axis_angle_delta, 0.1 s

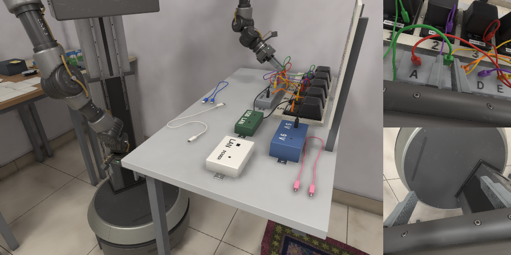R 130 -70 506, -20 6 -98, -76 -64 11, 110. L 278 698 885, 67 38 -63, 49 -87 0, 15. Base. Camera 1084 -253 1239, -76 43 -48, 51 86 -4

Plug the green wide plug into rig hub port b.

right position: 0.0 0.0 0.0; rotation: 0.62 0.78 0.02 0.1
left position: 0.0 -0.1 -0.7; rotation: -0.85 -0.33 0.41 0.2; gripper: 0.0
base: 0.0 0.0 0.0
